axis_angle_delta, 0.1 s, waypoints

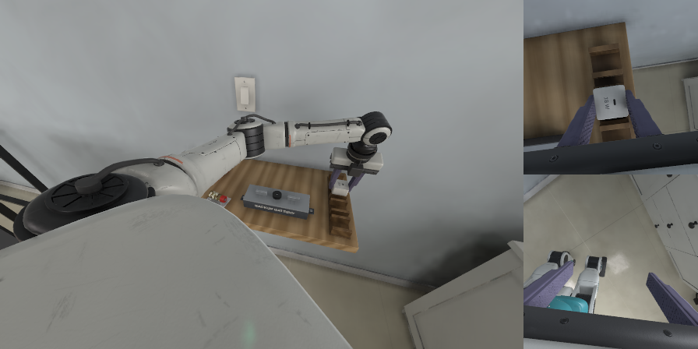R 295 -229 229, 0 0 -100, 0 -100 0, 128. L 608 275 50, 20 17 -97, 64 -77 0, 49. Base. Head 55 40. Camera 119 69 482, 44 63 -64, 82 -58 0

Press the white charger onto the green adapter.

right position: -0.1 0.0 0.0
left position: -0.2 0.2 3.1; gripper: 3.9
base: 0.0 0.0 0.0
head: -0.1 0.0
